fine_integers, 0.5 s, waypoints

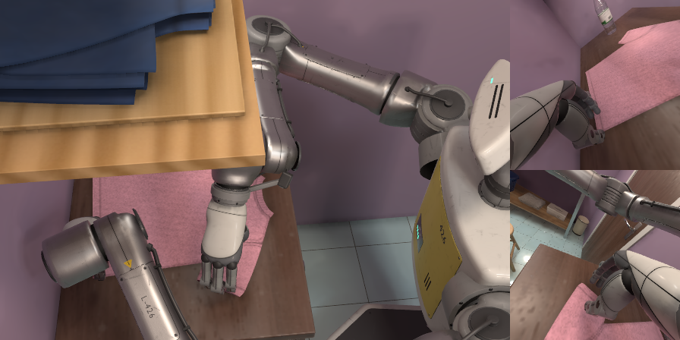R 487 66 223, 0 0 -100, 20 98 0, 36, tips 14 25 134, 25 76 136, 6 77 135, -11 78 131. L 727 58 220, 3 1 -100, -33 94 0, 31, tips 15 -27 134, 25 -74 135, 6 -75 135, -11 -75 131. Base. Camera 429 588 1150, 2 -63 -77, -100 -5 1
48700,6628,22340,-3135,-31241,60,3554,1431,2469,13410,2469,7612,13553,634,7675,13528,-1116,7766,13131,72650,5794,21952,-5260,30688,28,3141,1472,-2698,13376,2475,-7436,13516,640,-7482,13521,-1119,-7520,13130,0,0,0

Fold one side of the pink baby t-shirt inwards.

48570,6863,21003,-3460,-31189,-63,3538,1408,2437,13435,2467,7626,13556,632,7697,13516,-1119,7759,13135,72700,5916,20912,-5146,30803,41,3187,1419,-2687,13401,2474,-7495,13567,638,-7400,13535,-1121,-7514,13133,-16,20,-1
